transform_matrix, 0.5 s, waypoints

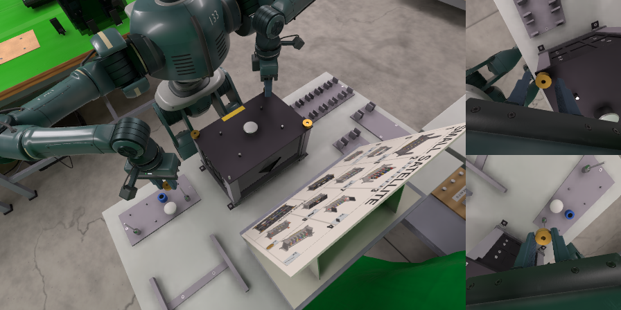R 364 -285 188, 0 -1 -100, -63 -77 1, 26. L 271 128 199, 0 0 -100, 81 -59 0, 42. Base. Camera 731 -255 763, -49 23 -84, 57 81 -11
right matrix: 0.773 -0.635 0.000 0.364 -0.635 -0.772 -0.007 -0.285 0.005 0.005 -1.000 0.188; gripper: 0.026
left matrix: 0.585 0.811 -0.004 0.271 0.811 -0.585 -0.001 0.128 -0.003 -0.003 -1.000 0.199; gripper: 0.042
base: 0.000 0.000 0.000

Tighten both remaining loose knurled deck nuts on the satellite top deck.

right matrix: 0.981 0.192 -0.003 0.412 0.192 -0.981 0.000 -0.205 -0.003 0.000 -1.000 0.209; gripper: 0.001
left matrix: 0.585 0.811 -0.004 0.271 0.811 -0.585 -0.001 0.127 -0.003 -0.003 -1.000 0.194
